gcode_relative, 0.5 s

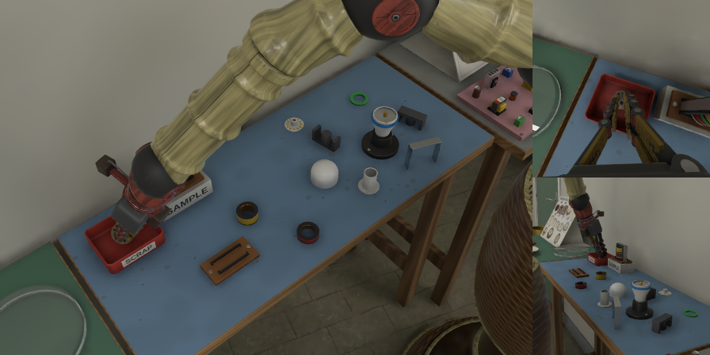R 650 556 45, 46 14 -88, 30 -95 0, 10. Camera 2 758 927, 49 -41 -77, -68 -74 -3

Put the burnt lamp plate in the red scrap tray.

G91 G1 X-0.3 Y0.0 Z-0.8 A-0.1 B0.1 C0.0 S30.4
